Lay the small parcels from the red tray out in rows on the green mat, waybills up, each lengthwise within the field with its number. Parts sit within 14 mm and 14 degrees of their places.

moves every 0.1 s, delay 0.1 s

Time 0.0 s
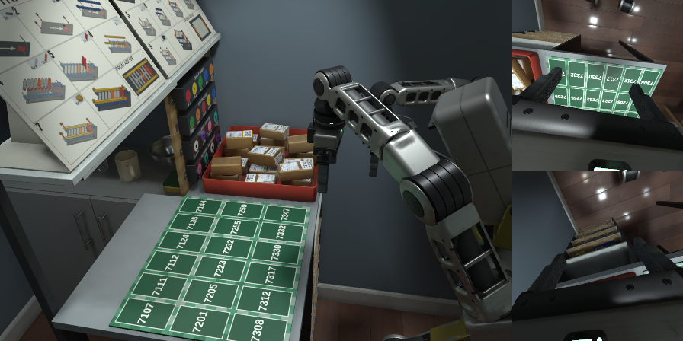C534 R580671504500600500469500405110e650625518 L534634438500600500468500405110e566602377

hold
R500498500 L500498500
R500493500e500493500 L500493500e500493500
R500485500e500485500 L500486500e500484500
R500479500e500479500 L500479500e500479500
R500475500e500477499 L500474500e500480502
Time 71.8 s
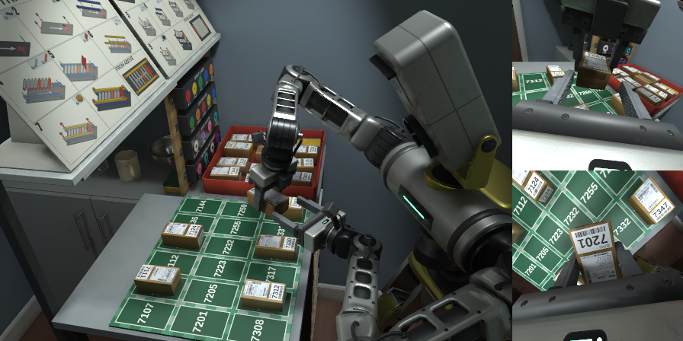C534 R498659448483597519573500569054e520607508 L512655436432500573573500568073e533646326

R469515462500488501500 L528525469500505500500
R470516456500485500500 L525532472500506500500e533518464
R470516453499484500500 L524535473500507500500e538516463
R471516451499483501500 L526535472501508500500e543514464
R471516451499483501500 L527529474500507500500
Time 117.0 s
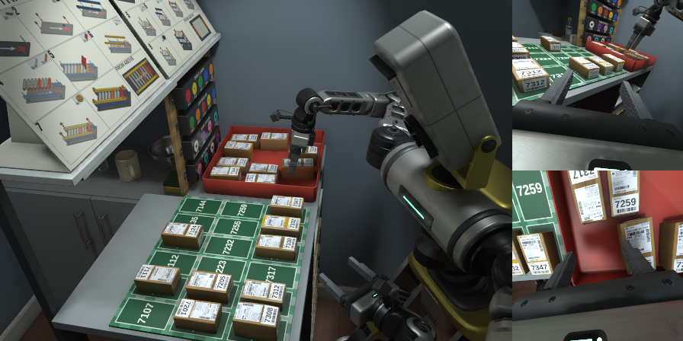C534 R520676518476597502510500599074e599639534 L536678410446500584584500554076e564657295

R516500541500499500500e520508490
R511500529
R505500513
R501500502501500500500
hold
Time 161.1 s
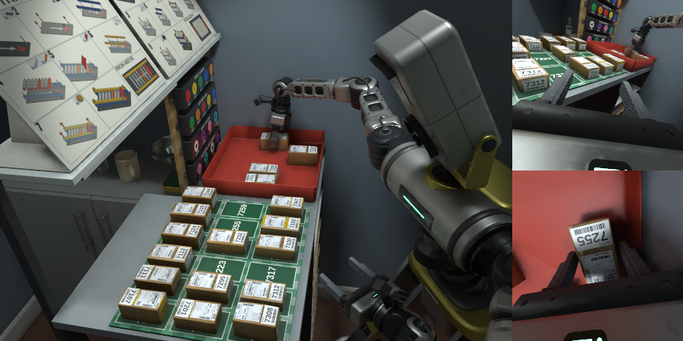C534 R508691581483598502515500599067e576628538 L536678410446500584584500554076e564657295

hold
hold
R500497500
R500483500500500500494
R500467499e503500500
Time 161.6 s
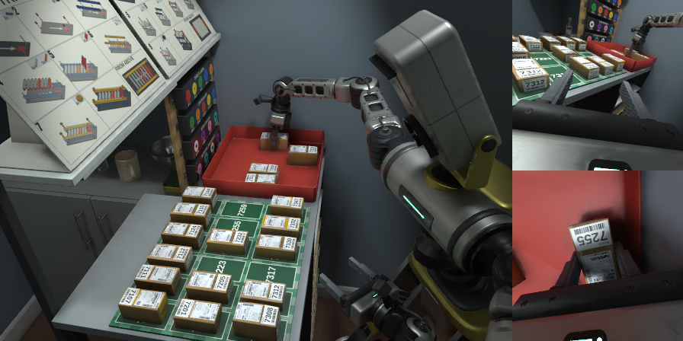C534 R508690581483598503515500599051e577628538 L536678410446500584584500554076e564657295

R500460499
R500463499
R500478500
hold
R500500500
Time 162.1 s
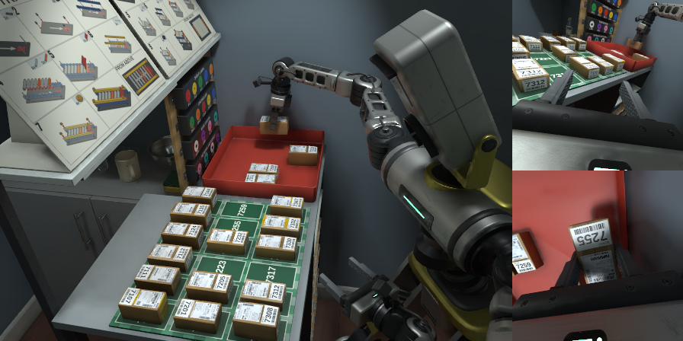C534 R508674581483598503516499599051e577627538 L536678410446500584584500554076e564657295

hold
R499499497
R495500483
R491500467500501500500
R488500455
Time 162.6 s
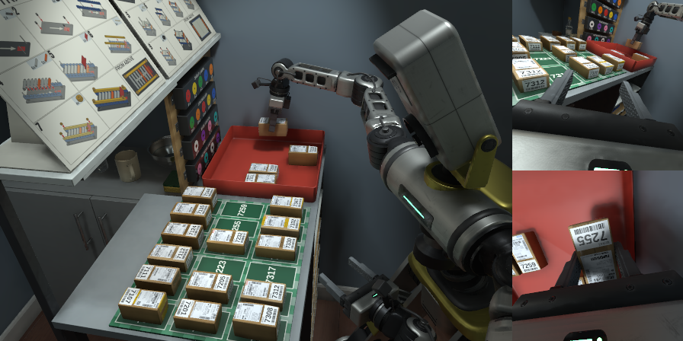C534 R507674576483598503516499599051e578627538 L536678410446500584584500554076e564657295

R486501449499501500500
R485501447e501502500
R485500447e495504501
R485500447499501500500
R485501447
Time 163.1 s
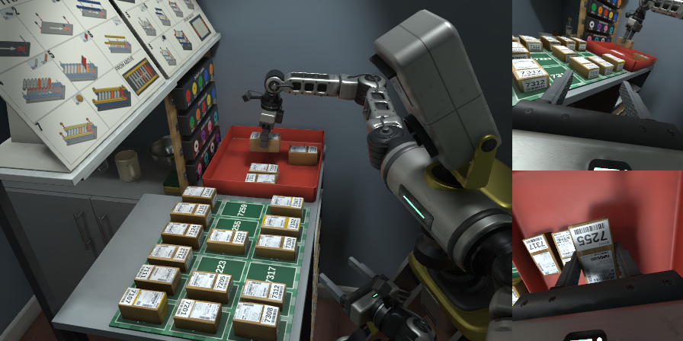C534 R499674548483598503517500598051e580626538 L536678410446500584584500554076e564657295

R485501447
R485501447500501500500
R485501447
R485501447499501500500
R485500448
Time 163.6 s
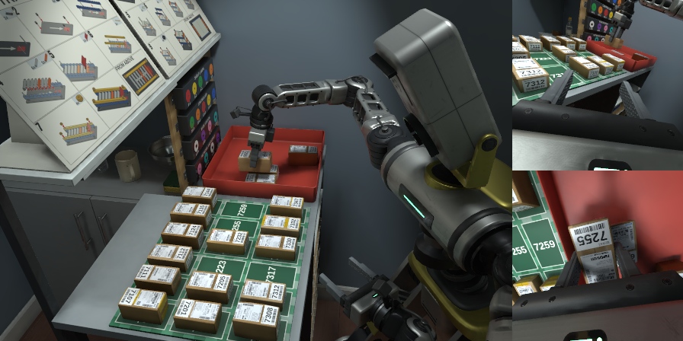C534 R490675520483598504519500598051e570627538 L536678410446500584584500554076e564657295

R485501447500501500500
R486501447
R485501447500501500500
R485501448
R485503448
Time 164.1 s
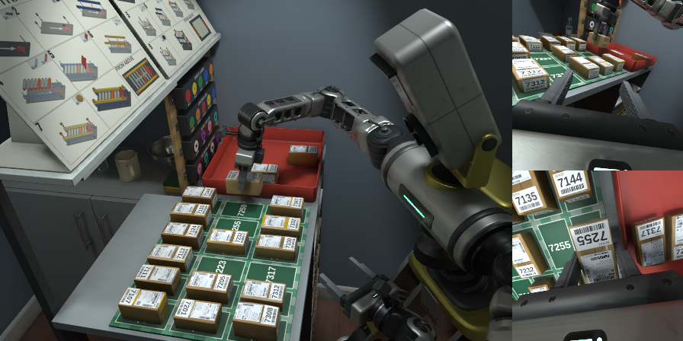C534 R482676491483598504521499598051e549633534 L536678410446500584584500554076e564657295

R487510452499500500500
R489519459
R493529474
R496533488
R499525497e499502499
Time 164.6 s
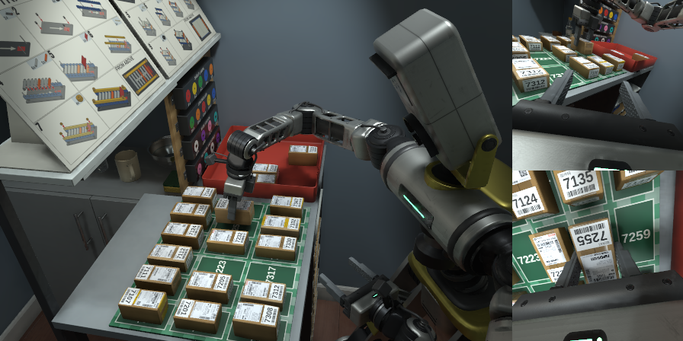C534 R476686470483598504521500598051e531640524 L536678410446500584584500554076e564657295

R500513499
R500503500
hold
hold
R500501501500501499510
R500501501500501499507
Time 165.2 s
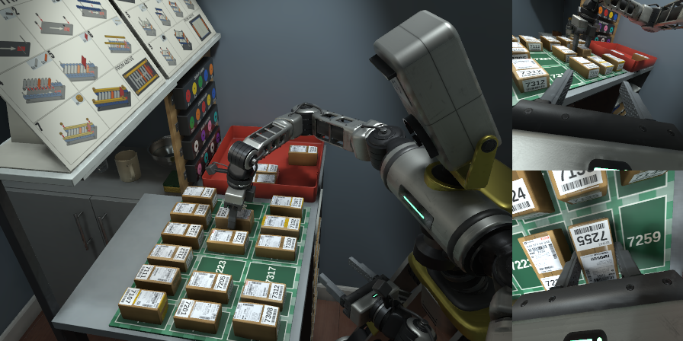C534 R476691470483598503521500598051e531641524 L536678410446500584584500554076e564657295

R500501501500500500500
hold
R500497500500500500513
R500482500
R502466502
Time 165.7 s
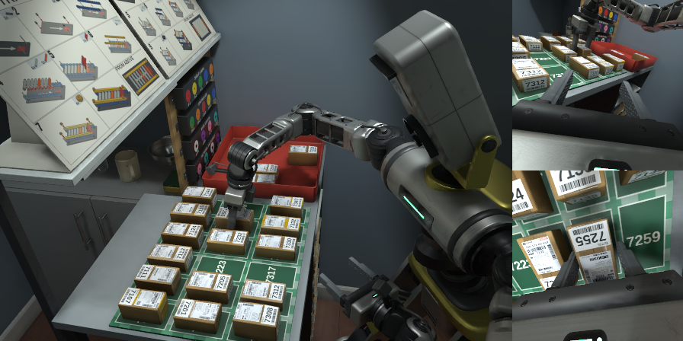C534 R476691470483598503521500598071e531641524 L536678410446500584584500554076e564657295

R508463510
R514469522
R522480534500499500500
R528489543
R531497547
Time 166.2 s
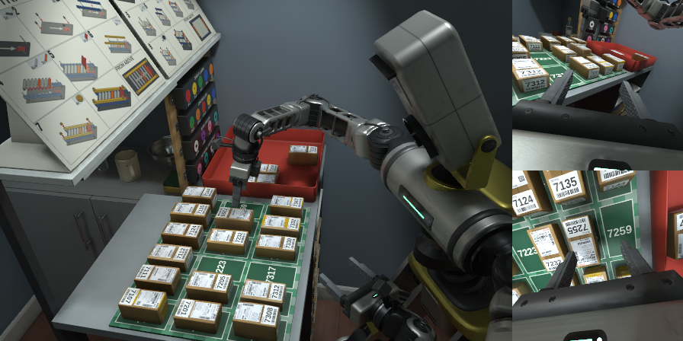C534 R482675479483598503521500598071e539636529 L536678410446500584584500554076e564657295

R531500547
R531501547
R531501547501499500500
R531501547e557489502
R531501548e556492498
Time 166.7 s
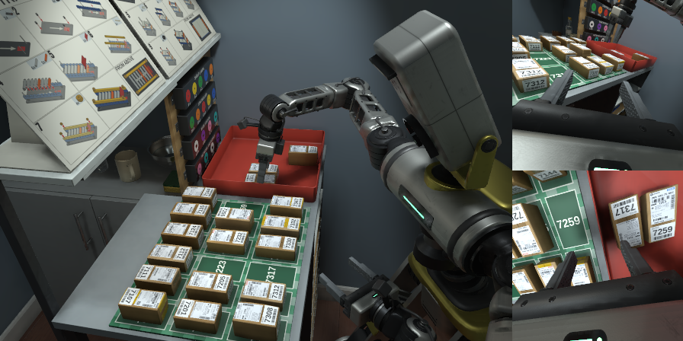C534 R499674504482598503520500598071e571627538 L536678410446500584584500554076e564657295

R531501547e551495494
R531501547500499499500
R531501547
R531500548500499500500
R532501548
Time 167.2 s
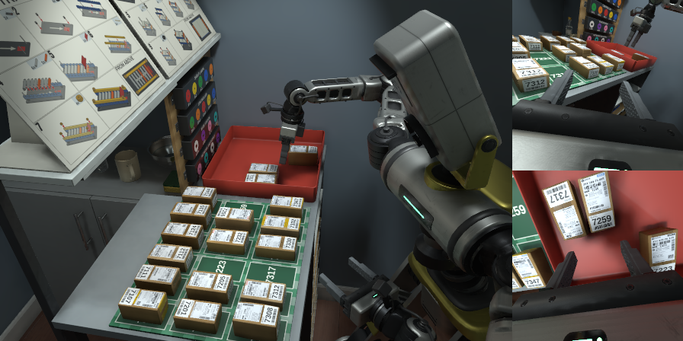C534 R516675530483599503519500598071e597624534 L536678410446500584584500554076e564657295

R531501546e526502489
R527501541e518504492
R522500534e511504495
R513500520
R505500507
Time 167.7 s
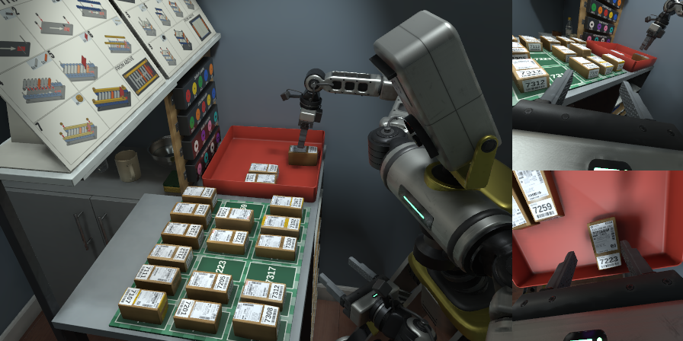C534 R532675553483598502518501598071e610625529 L536678410446500584584500554076e564657295

R500500500501499500500
hold
hold
R499514500
R498528500
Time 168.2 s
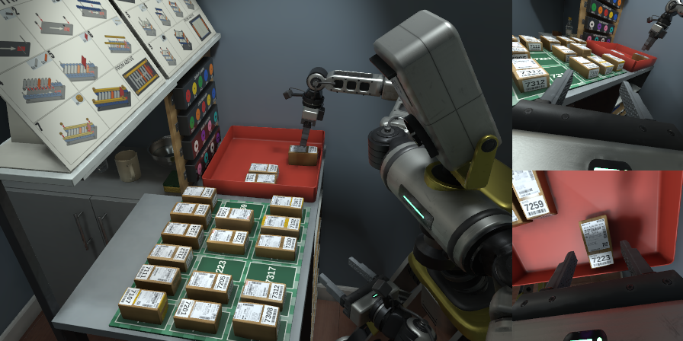C534 R533675554483598503517500599071e610625529 L536678410446500584584500554076e564657295

R497534500
R498533500
R499522499e499506501
R500510500e498504501
R500503500e501504500
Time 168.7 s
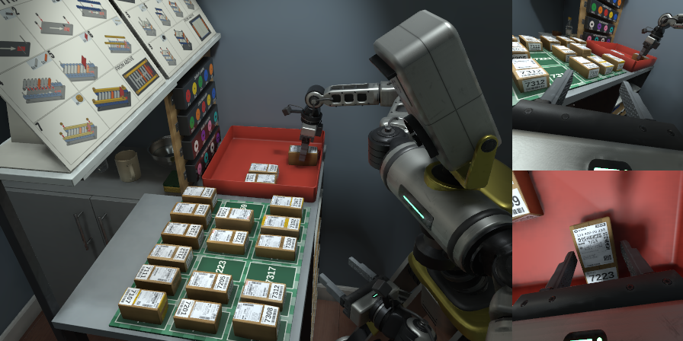C534 R532690554483598503517500599071e609628530 L536678410446500584584500554076e564657295

Re500500500
hold
R500500500500500500477
hold
hold
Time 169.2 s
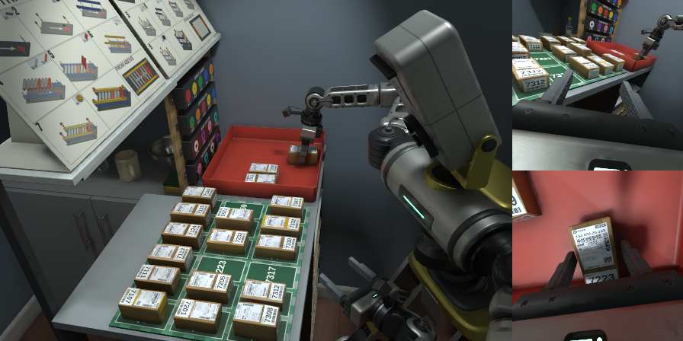C534 R532691554483598503517500599064e609628530 L536678410446500584584500554076e564657295

hold
R500497500
R500482500500500500495
R500466500e501495499
R500460499
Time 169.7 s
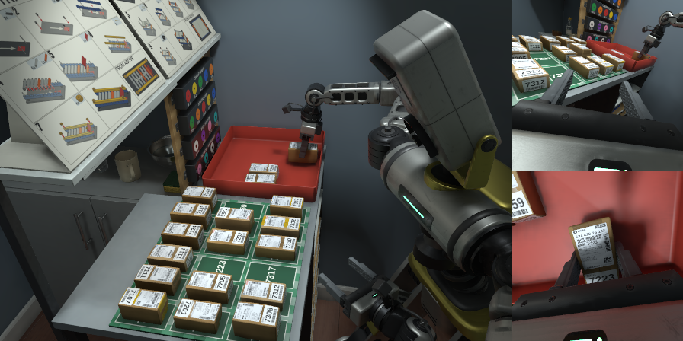C534 R532686554483598503517500599052e610627529 L536678410446500584584500554076e564657295

R500464499
R500478500
R500492500
hold
hold
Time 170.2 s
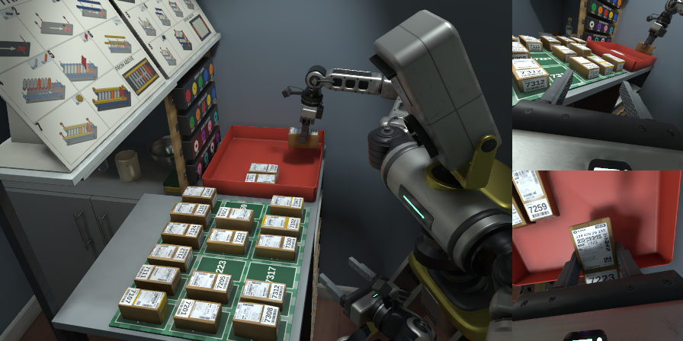C534 R532673554483598503517500599052e610624529 L536678410446500584584500554076e564657295

R492501484
R483501467
R478500457e487500506
R476501454e482500508
R475501452e477501510
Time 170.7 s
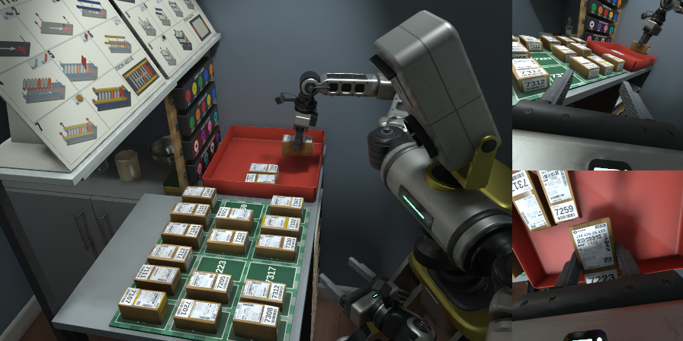C534 R525674540483598504517499599052e607624531 L536678410446500584584500554076e564657295

R475501451499501500500
R475500451
R476501451
R475501451500501500500
R475501451
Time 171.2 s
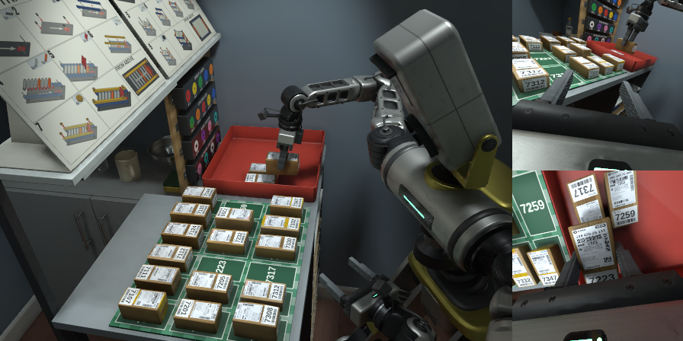C534 R511674514483598503518500598052e590624536 L536678410446500584584500554076e564657295

R475500451
R475500452
R475501452499501500500
R475501452
R475500451
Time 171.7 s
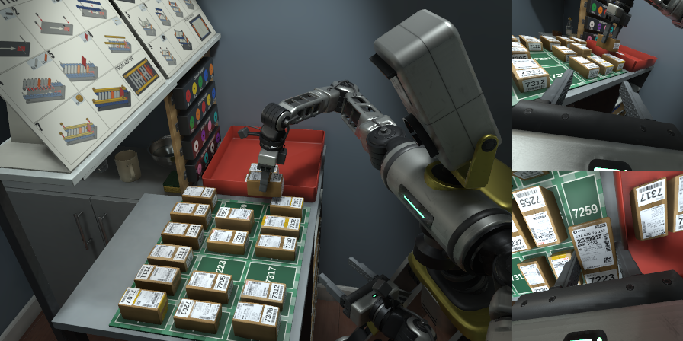C534 R497675487483599503520500598052e560630537 L536678410446500584584500554076e564657295

R476501451
R475501451500501500500e444514468
R475500451e449510465
R475500451
R476501451
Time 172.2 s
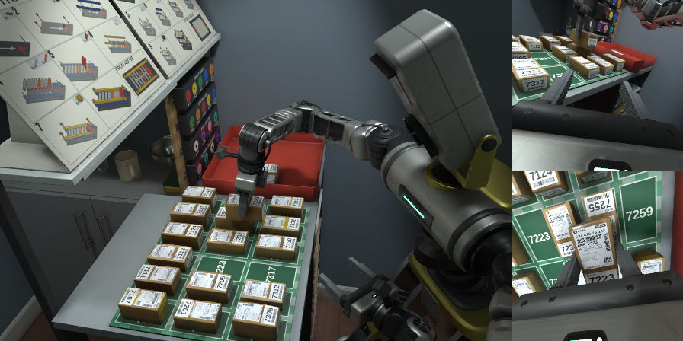C534 R483675461484599504521500598052e528638522 L536678410446500584584500554076e564657295

R475501451
R476504452
R478511456
R481519462
R487528476
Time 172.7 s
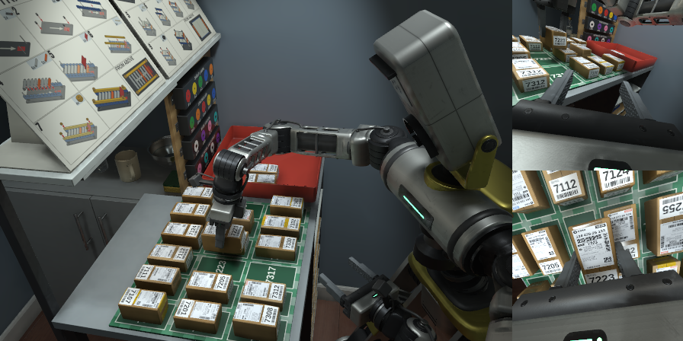C534 R470679436484599504521499598052e509642499 L536678410446500584584500554076e564657295

R494533489
R498525497
R500513499
R500505500
hold
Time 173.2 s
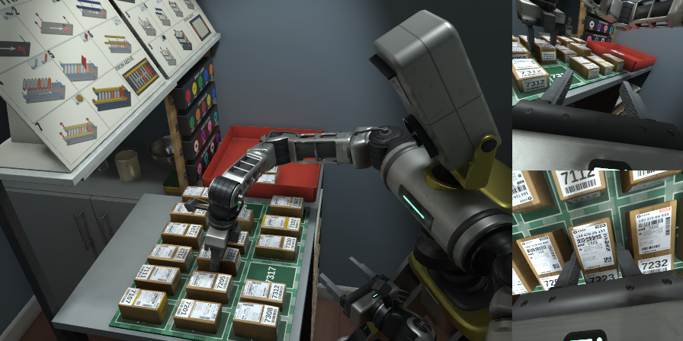C534 R468690431483599504521500598053e507647493 L536678410446500584584500554076e564657295

hold
R500501501500500500510
R500501501500501500506
hold
hold
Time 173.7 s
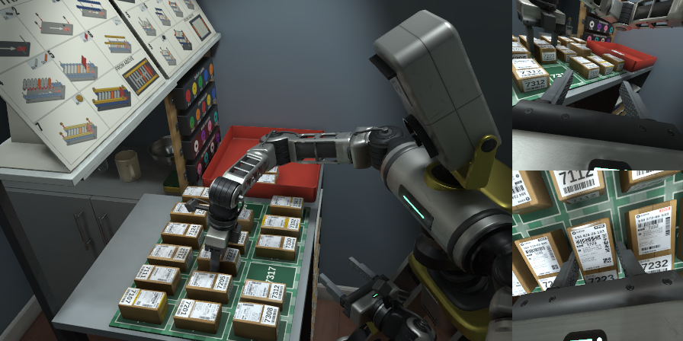C534 R468691431483598504522500598058e507647493 L536678410446500584584500554076e564657295

R500497499500499500508
R500483500
R500469501
R502469507
R505478516
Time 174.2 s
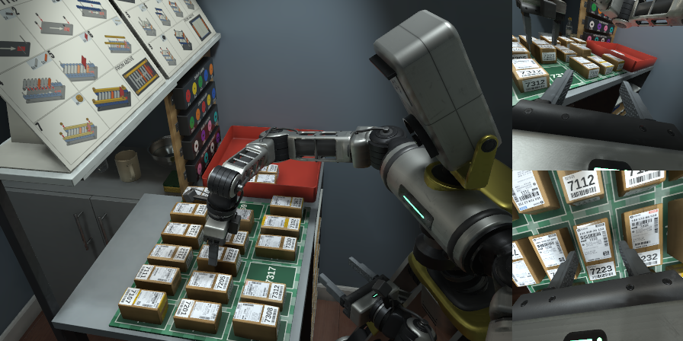C534 R468682432483598504521500598066e507645493 L536678410446500584584500554076e564657295

R509488533
R513495546
R515499552
R515500553
R515501553
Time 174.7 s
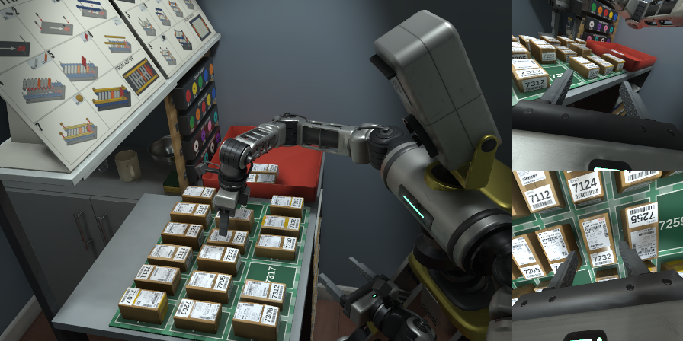C534 R474677453483598504521500598066e516642509 L536678410446500584584500554076e564657295

R515501553
R515502553
R515502553
R515501553
R515501553500499500500
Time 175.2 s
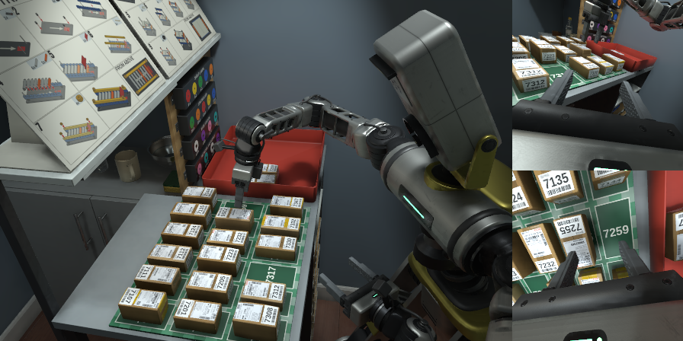C534 R482678482483598504521500598066e539637529 L536678410446500584584500554076e564657295

R515501552
R515501552
R515501553e542488509
R515501553e539489505
R515501553e534489502
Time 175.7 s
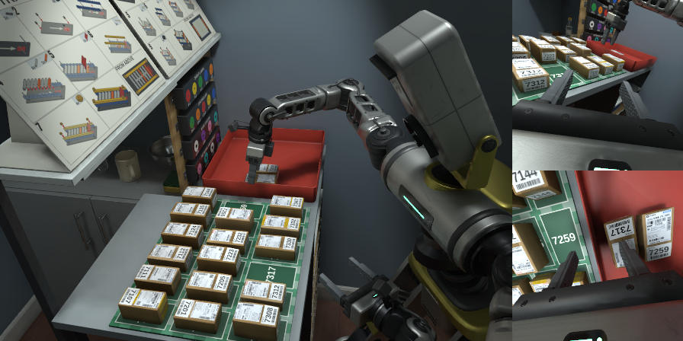C534 R491679510483598503520500598066e564629538 L536678410446500584584500554076e564657295

R515501552e531492501
R513501547e525495500
R510501538
R506501522
R502500507
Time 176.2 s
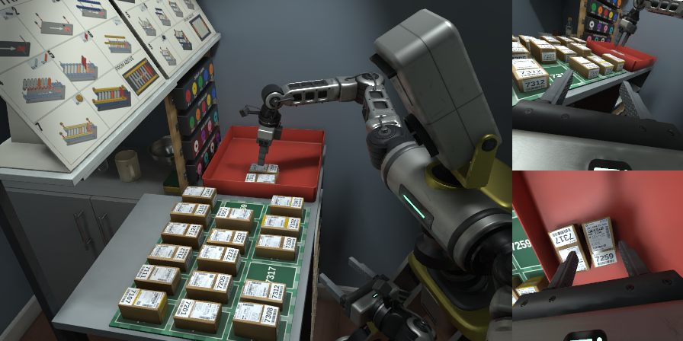C534 R498679534483599503520500598066e579625538 L536678410446500584584500554076e565657295

hold
hold
R500507500500499500460
R500515499500498500460
R500519499500498500464
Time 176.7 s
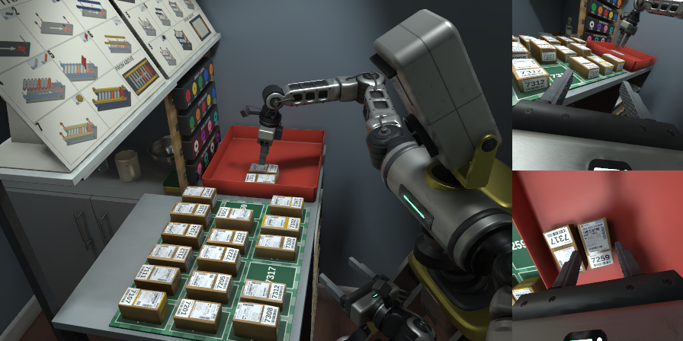C534 R498681535483599503519500598041e579624538 L536678410446500584584500554076e564657295

R500518500
R500511500
R500504500
hold
hold
